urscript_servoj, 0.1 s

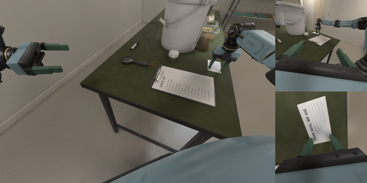R joints 57 67 -45 52 -110 89 26, 434 -662 19, 4 -4 -100, -72 -69 0, 56. L joints 51 24 -23 76 -61 87 -68, 506 95 212, -16 -98 -10, -98 17 -10, 110. Torso joints 149. Camera 94 -28 418, 62 -24 -75, -36 -93 0
servoj([0.9869, 1.1613, -0.7923, 0.9126, -1.9123, 1.5620, 0.4594]) # right
rq_move(126) # right
servoj([0.8874, 0.4157, -0.3996, 1.3220, -1.0681, 1.5153, -1.1888]) # left
rq_move(0) # left
set_torso([0.149])

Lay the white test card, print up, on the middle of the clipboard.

servoj([0.9725, 1.1515, -0.7959, 0.8936, -1.9121, 1.5380, 0.4497]) # right
servoj([0.8886, 0.4144, -0.4005, 1.3193, -1.0687, 1.5157, -1.1896]) # left
